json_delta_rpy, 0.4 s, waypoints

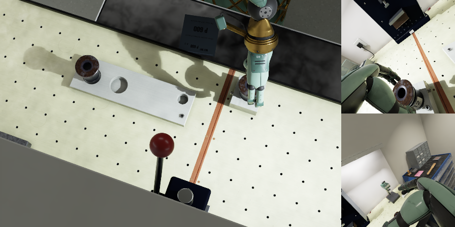R 338 111 440, 23 90 -36, 96 -28 -9, 81, tips 13 -10 103, 18 89 104, 3 90 105. L 288 499 85, 0 0 -100, -35 -94 0, 58, tips 13 -4 104, 18 -74 105, 4 -75 105. Camera 573 786 1182, -9 -27 -96, -91 42 -3

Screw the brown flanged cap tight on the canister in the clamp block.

{"right": {"position": {"x": -0.9, "y": 1.3, "z": 0.1}, "rotation": {"roll": -0.1, "pitch": 0.1, "yaw": 0.0}}, "left": {"position": {"x": -0.6, "y": 0.9, "z": 1.0}, "rotation": {"roll": 0.2, "pitch": -0.3, "yaw": 6.7}, "thumb": {"thumb_x": 0.1, "thumb_y": -0.4, "thumb_z": 0.0}, "index": {"index_x": 0.0, "index_y": -0.2, "index_z": 0.0}, "middle": {"middle_x": 0.0, "middle_y": -0.3, "middle_z": 0.1}}}
